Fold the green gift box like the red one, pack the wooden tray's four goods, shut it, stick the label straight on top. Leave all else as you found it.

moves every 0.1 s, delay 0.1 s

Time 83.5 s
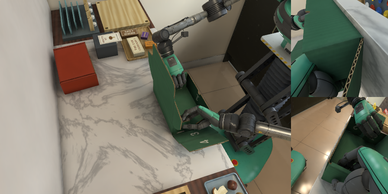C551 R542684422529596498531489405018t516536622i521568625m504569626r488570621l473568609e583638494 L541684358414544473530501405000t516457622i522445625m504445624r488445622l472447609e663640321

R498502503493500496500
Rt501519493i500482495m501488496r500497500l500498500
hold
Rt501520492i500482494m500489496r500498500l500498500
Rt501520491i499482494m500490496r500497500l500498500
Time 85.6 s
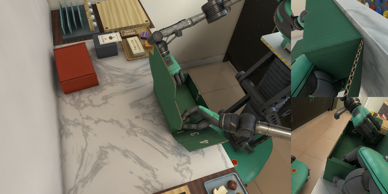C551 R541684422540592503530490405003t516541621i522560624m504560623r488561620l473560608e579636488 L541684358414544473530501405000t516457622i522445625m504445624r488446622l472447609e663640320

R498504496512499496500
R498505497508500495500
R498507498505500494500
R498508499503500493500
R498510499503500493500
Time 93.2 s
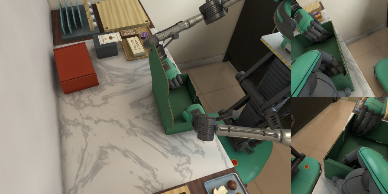C551 R540685422546588514530500404003t518541622i520560624m504559623r488560620l473560608e576633482 L556686364527596513532504405035t518477623i521429625m504425625r488421622l472425609e628628325

L500503499497503499500t498489498i500507499m500506499l500501500
L500502499497503500500t498488498i500507499r500502500l500501500
L501502498497502500500t498488498i500507499m500505500r500502500
L501502498498502500500t498487497i500508498m500505499r500503500l500501500
L500502499498502500500t498487497i500509498m500506499l500501500
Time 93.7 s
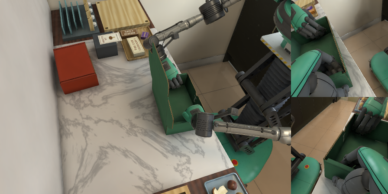C551 R540685422546588514530500404003t518541622i520560624m504559623r488560620l473560608e576633482 L557686363528596505528497404024t517470623i521433624m504430624r488424622l473426609e627627325

L500502500t498486496i500510498m500506499r500503499
L500502499504501501500t498485496i500511498r500503499l500501500
L500503498511500502500t498483495i500511497m500506498l500501500
L500503497515500502500t498481494i499512496m500507498r500502500
L500503497514501502500t498481494i499513496l500501500e502504502
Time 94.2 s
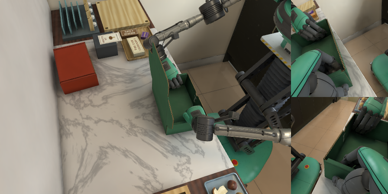C551 R540685422546588514530500404003t518541622i520560624m504559623r488560620l473560608e576633482 L557687362526595516527508404020t518468623i521435625m504432625r488428621l473427609e628629326

L500503499510501501500t498481494i499514496m501508498r500502500
Li500515495r500502500l500502500
Lt498481493i500516494m501508497
Lt498481493r500502500
L500502502502500501500t498480493r500502500l500502500
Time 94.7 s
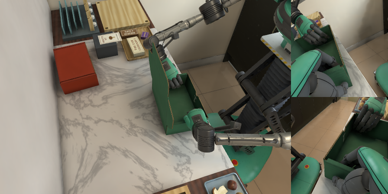C551 R540685422546588514530500404003t518541622i520560624m504559623r488560620l473560608e576633482 L557687361525594523526516405013t518465622i521438624m505437624r488430621l473429609e628629326

Lt498480492i500513495r500503500
L499501504t498480492i500513495
L499501504501500500500t498480492i499513495r500503500l500502500
L499501504504500500500
L499501503508500502500r500503500
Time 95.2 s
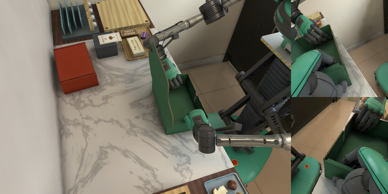C551 R540685422546588514530500404003t518541622i520560624m504559623r488560620l473560608e576633482 L558687361524594524527518405008t517462621i520441623m505439623r488435621l473432609e628629326

L499501503511500503500l500502500
L498501503512501503500r500503500
L498502504509500502500i500509497
Lr500503499
hold
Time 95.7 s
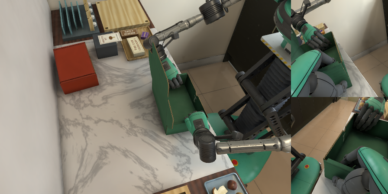C551 R540685422546588514530500404003t518541622i520560624m504559623r488560620l473560608e576633482 L558687361522591535524530408006t518463622i520443623m505441622r488439620l473432609e628631327

Li500508496
Lt497480491
hold
Lt497481492
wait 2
L498502505499499497500
L497502505495499493500l501503500
L497502506492499491500
L496503506489500489500
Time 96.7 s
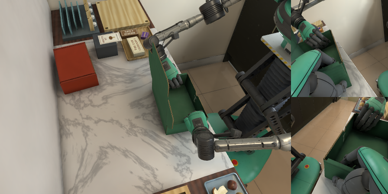C551 R540685422546588514530500404003t518541622i520560624m504559623r488560620l473560608e576633482 L558687361528592529526522406006t517462621i520443623m505441622r488440620l474434609e625629328

L496503507489501488500l499502500
L496503507490501489500t497482493
L497504506494501491500t498478492i500512496m500504500
L498506506497501491500t503475489l500502500
R500505499500500499500 L497509505500500491500t503474488i500512496m500504500
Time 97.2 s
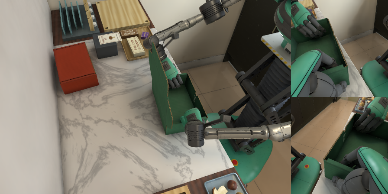C551 R540685422546588514529500404003t517541622i520560624m504559623r488560620l473560608e576633482 L557687361543589513527501404005t516462622i520444623m505442622r488440620l473436609e618625333

L498511505502500490500t503473487
L498514504503500488500l500502500
L499515504503500487500i500511495
L502514504503499488500
L504514504l500501500
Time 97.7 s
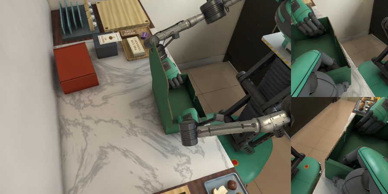C551 R541685422546588514529500404003t517541622i519560624m504559623r488560620l473560608e576632481 L556687361548587512524500403005t520465623i520446623m505445623r488440620l473439609e610622341

R495503499500500499500t503522489i501485495m501494498r500499500 L495503499500500499500l500501500
hold
Ri500482493 Ll500501500
Rt501523488i499482493m500492497r500499500 Lt499472487i499515495m500506498l500501500
L503503503l500501500
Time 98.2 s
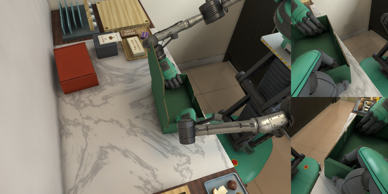C551 R539685422547588513529499404003t518541622i520560624m504559623r488559620l473560608e576632481 L553687360546588509522499403005t521463622i521444623m505443623r488440620l473441609e611622339

R500502500500501502500 L502503502502498498500t499471486i500514494m500505498l500501500
R500502499500502507500 L501503501501499503500t500470485i500513494l500501500
R500501499499504513500 L501502500501500509500l500501500
R500501500497506516500 L500501500500500513500l500502500
R500500500496506517500 L499500500499501515500
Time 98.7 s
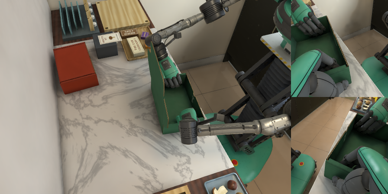C551 R539685422535593510525501403003t518541622i520560624m504559624r488559620l473560608e580636490 L553687360537592509522500402004t520462623i521443624m505442624r488440620l472442609e618625333

R500500499497505515500 L498500500499501514500
R497501497498503511500t503524488m501491496r500497499 L498500499500500510500t500472486i499516493m500507497l501502499
R492501493499499506500 L498501496501497505500
R487501489499496502500 L497501493501495502500
R485502487500495500500 L497501491501493501500
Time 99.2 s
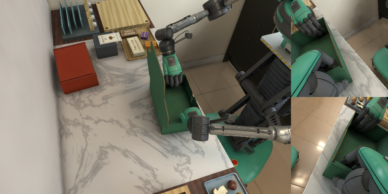C551 R537684420517598505522501402004t517541622i520559624m505560625r487560621l473560608e582637494 L552687359521597506523501403004t520461622i521443624m504442624r488440620l472442609e625626327

R486502487500494501500 L497502491501493501500
R487502488500495501500 L498502492500494501500
R490501491500496501500 L499501495500496501500
R495501495
R498502497
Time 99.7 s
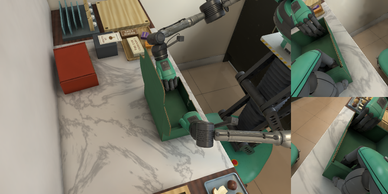C551 R531684415517598506531501405004t517541622i520559624m505560625r487560621l473560608e577634484 L552687355520598508532501405004t520461622i521443624m504442624r488440620l472442609e627626325

hold
hold
B500498500
B503489500
Rt504525488i500485494m500490495 B507475500
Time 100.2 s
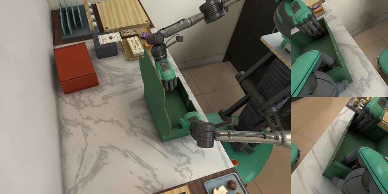C551 R531684415517598506531501405004t517541622i520559624m505560625r487560621l473560608e576634486 L552687355520598508532502405004t520462622i521443624m504442624r488440620l472442609e626626326

L497502504 B511461499
B514451499
R496502506 B516445499
B516443499
B515446499
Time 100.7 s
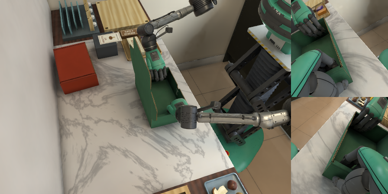C551 R516684436517598506531500405004t517541622i521559624m505560625r487560621l473560608e561634508 L537687376520598508532501405004t520462622i521443624m504443624r488440620l472442609e611626349

B513454499
B510464499
B506477500
Rt505524488i499484494m500490494
hold
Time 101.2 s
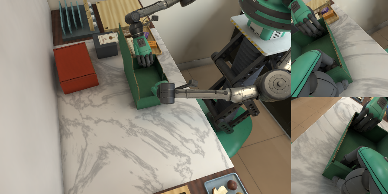C551 R505685454517598505531500405004t517541622i521559624m505560625r487560621l473560608e552634523 L525687394520598508531501405004t520462622i521443624m504443624r488440620l472442609e601626363

Lt500473487m500507496l501501500
hold
hold
hold
hold
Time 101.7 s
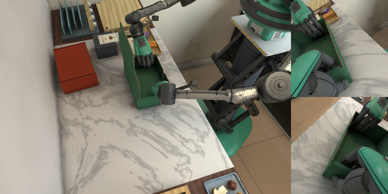C551 R506684453517598506531501405003t517541622i520559624m504560624r487560621l473560608e552634523 L526687393520598508531501405004t520462623i521443624m504443624r488440620l472442609e602626363

hold
R500500499500500500500 L500500499500500500500
hold
hold
hold
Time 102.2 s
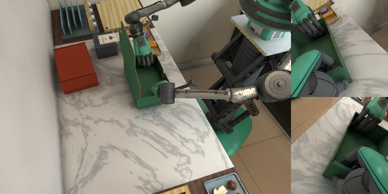C551 R506684453517598506531500405004t517541622i520559624m504559624r487560621l473560608e552633522 L526687393520598508531501405004t520462623i521443624m504442624r488440620l472442609e601626363

hold
R500500500500500500500 L500500500500500500500
hold
hold
Lm501508496l500501500
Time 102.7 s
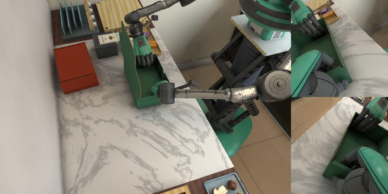C551 R506684453518598506531500405004t517541622i520559624m504559624r487560621l473560608e552633522 L526686393520598508531501405004t520462623i521443624m504442624r488440620l473442609e601626363

Rt503516493i500490496m500493496r500498500 Lt500482492i500511496m501505497
Rt501504499i500498499m500498499r500499500 Lt500496498i500503499m500501499l500501500
Rt500499500i500501500m500501500r500501500l500501500 Lt500501500i500499500m499499500r500499500l500499500
Rt500499500i500501500m500501500r500502500l500502500 Lt500501500i499499500m499499500r500498500l500498500
Rt500499500i500502500m500502500r500502500l500503500 Lt500501500i500498500m500498500r500497500l500498500
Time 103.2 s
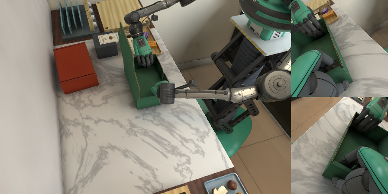C551 R506684453517598506531500405007t517539623i520561625m504561624r487560621l473561608e552633522 L526687393520598508531501405008t521464623i521442624m504441624r488439620l472442610e601626363

Rt500498500i500502500m500502500r500503500l500503500 Lt500502500i500498500m500497500r500497500l500497500
Ri500502500m500502500r500502500 Lt500503500i500496500m500497500r500497500l500496500
Li500497500r500499500
R499496499500500502500t500495500r500501500l500502500 L498496499500500502500t498503500m500498500r500501501l500495500
R494485498498501506500t499494501r500501500l500502501 L493486498498500506500t497503501i500499501m500498501r500501501l500496500
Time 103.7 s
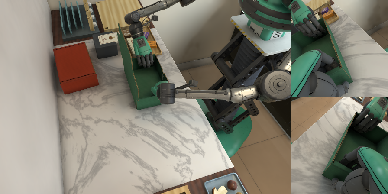C551 R505684453517598506531500405012t517536623i520563625m504563624r487563621l473564608e552633523 L526686393520598508531501405015t520467623i521438624m504438624r488436620l472437610e602626363

R490474497497501510500t498494502i500501501m500501501r500501500l500502501 L488476497496500511500t496503501i500499501r499500501
R488466495496501513500 L485468496495501514500i500499500r499499501
R487465496495500514500r500501500l500501500 L485467494495501515500t498501501i500499500
R489474502496500510500t500499500i501500500 L488474492496501512500m500499500r500499500
R492487508498500506500 L493484490498500508500
